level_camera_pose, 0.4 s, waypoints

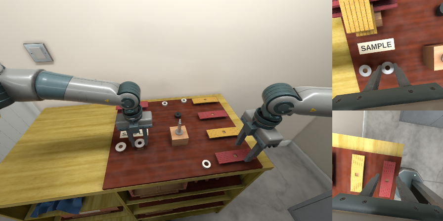R 308 485 294, 0 100 0, 13 0 -99, 61. L -118 513 351, 0 100 0, 99 0 13, 44. Base. Camera 558, 0 67 74, 100 0 0
R577621323500600500513500401061 L470628338500600500599500513044 B500500500

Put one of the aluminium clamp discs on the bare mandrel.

L492601342500600500599500513041
